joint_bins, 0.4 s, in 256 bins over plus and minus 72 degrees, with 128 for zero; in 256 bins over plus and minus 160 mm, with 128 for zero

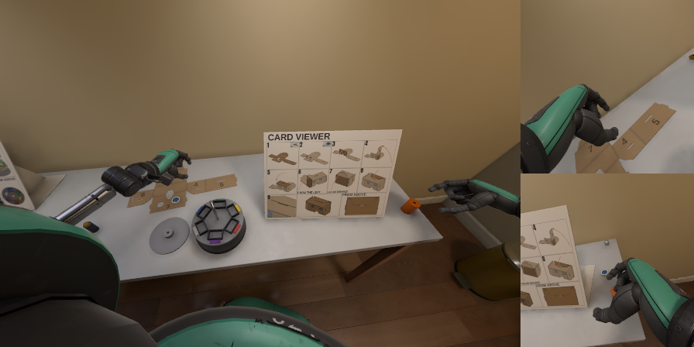R joints 27 44 2 62 90 -72 -12, 537 -407 146, -2 71 -71, 100 1 -1, 42, tips 15 7 124, 15 86 126, 6 44 74, -10 41 66, -21 39 60. L joints -34 53 22 119 33 -27 33, 450 409 144, 44 -9 -89, -90 -13 -43, 23, tips 15 -21 125, 15 -73 125, 7 -43 74, -10 -40 66, -21 -39 59. Torso joints 314. Base. Camera 100 24 590, 65 20 -73, 28 -96 -1

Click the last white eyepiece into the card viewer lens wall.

126 129 129 131 128 128 129 113 128 128 128 128 128 128 128 128 128 128 128 128 128 128 128 126 128 130 129 129 129 127 60 128 128 128 128 128 128 128 128 128 128 128 128 128 128 128 128 170 109 139
